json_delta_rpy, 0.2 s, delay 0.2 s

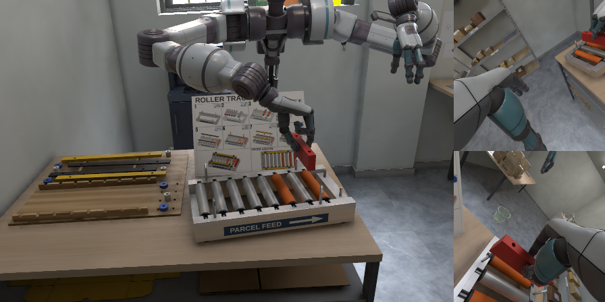R 773 -27 1042, 25 17 -95, -10 98 15, 5, tips 22 41 153, 23 78 154, 9 55 79. L 525 378 1180, 0 0 -100, -100 0 0, 119, tips 21 14 152, 30 -130 154, 6 -130 154. Base. Camera 1812 -271 1512, -91 1 -42, 4 100 -5

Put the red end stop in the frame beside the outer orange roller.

{"right": {"position": {"x": 9.6, "y": 32.0, "z": -11.7}, "rotation": {"roll": 0.1, "pitch": -0.3, "yaw": 0.6}, "grip": 0.00}}
